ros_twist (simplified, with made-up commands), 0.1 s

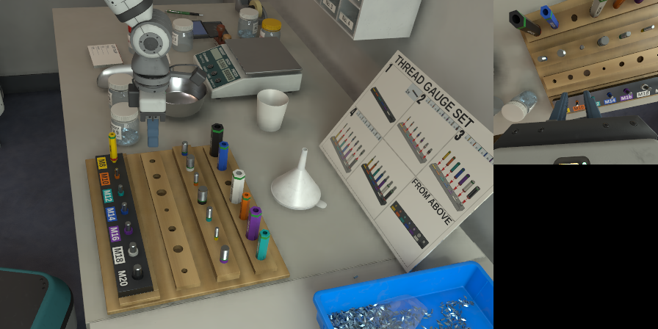R 519 82 146, 0 1 -100, 21 -98 -1, 29. Base. Camera 694 -756 782, 2 77 -63, 99 6 10

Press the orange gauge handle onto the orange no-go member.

twist: {linear: {x: 0.209, y: -0.080, z: -0.019}, angular: {x: 0.00, y: -0.07, z: -0.41}}
gripper: {position: 0.029}
cmd_vel: {linear: {x: 0.000, y: 0.000}, angular: {z: 0.00}}
